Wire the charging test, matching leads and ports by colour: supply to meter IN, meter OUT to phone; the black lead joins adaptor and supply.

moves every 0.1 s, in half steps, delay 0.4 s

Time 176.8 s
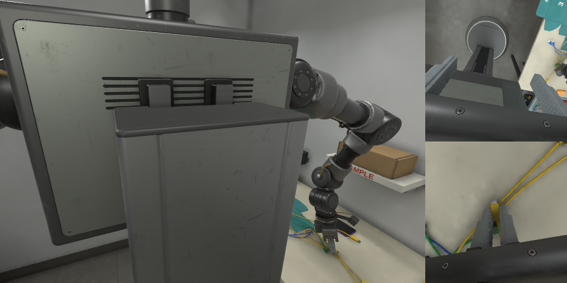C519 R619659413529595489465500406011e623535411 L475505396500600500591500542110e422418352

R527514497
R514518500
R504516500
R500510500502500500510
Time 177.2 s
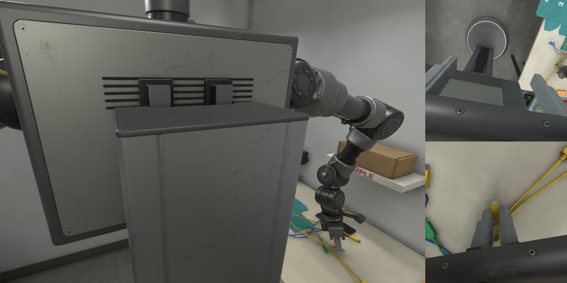C519 R625657412529595489465500406011e625531412 L475505396500600500591500542110e422418352

R500504500502500500505
R500502500500500500500
hold
hold
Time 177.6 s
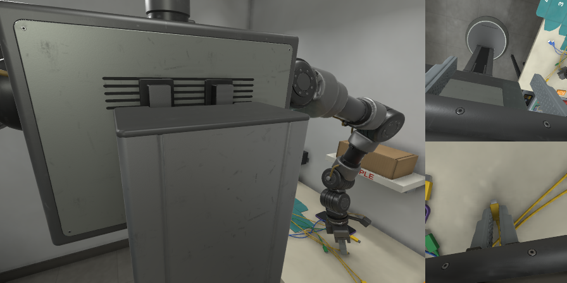C519 R629660412529595489465500406011e624533410 L475505396500600500591500542110e422418352

R500500500
R500502500
hold
R500502500500500500484
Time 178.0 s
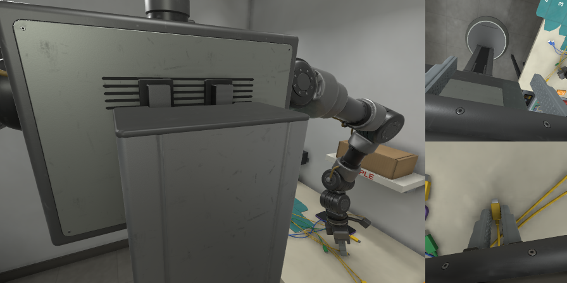C519 R629661412529595489465500406016e624534410 L475505396500600500591500542110e422418352

hold
hold
hold
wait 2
R498484502500504500500
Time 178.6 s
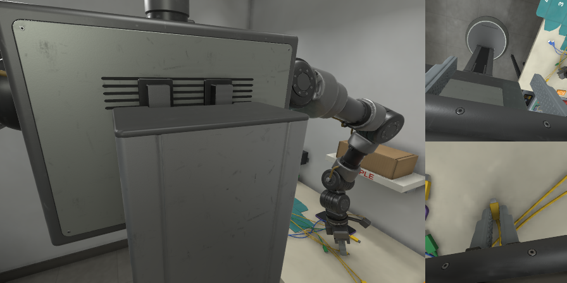C519 R629661412529595489465500406012e624534410 L475505396500600500591500542110e422418352

R493462505502510502500
R482428518502526504500
R468402533503546506500
R452386549505568509500
R443384558507582509500
R441386564507588509500
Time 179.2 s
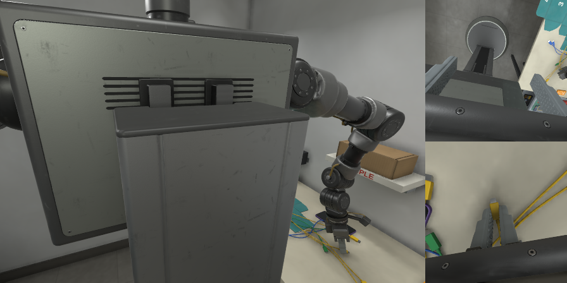C519 R628658413528595489463500407011e625531411 L475505396500600500591500542110e422418352

R440386566509588507500
R440386566509588507500
R442384566511586505500
R446382566512582503500
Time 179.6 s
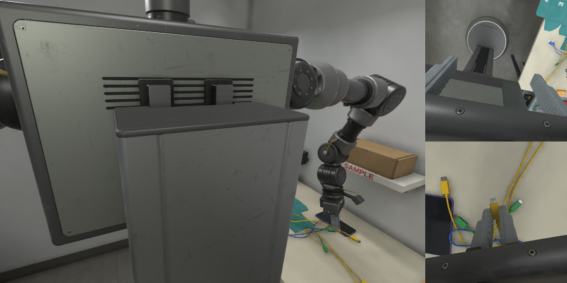C519 R620638421518597483429501429011e625512418 L475505396500600500591500542110e422418352

R453380563510576501500
R459376562508572499500
R461376562508568499500
R463376560508566497500
